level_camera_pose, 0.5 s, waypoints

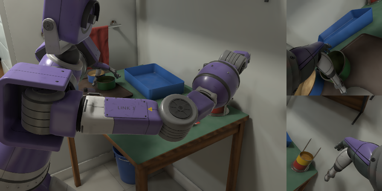R 341 396 1013, 27 82 50, 39 -57 72, 96, tips 15 -12 123, 21 106 124, 4 106 125, -13 107 122. L -229 637 1536, 11 99 5, -89 12 -45, 96, tips 17 30 115, 24 -130 110, 4 -121 123, -14 -118 117. Base. Camera 1461, -1 43 90, 100 2 0
R585599503527582550539443572096t500500500i500500500m500500500r500500500 L443659634511599505411512455096t500500500i500500500m500500500r500500500 B500500500

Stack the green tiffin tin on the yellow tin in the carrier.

L443661634511599505411512455096t499495503i500500501m500515503r501511504
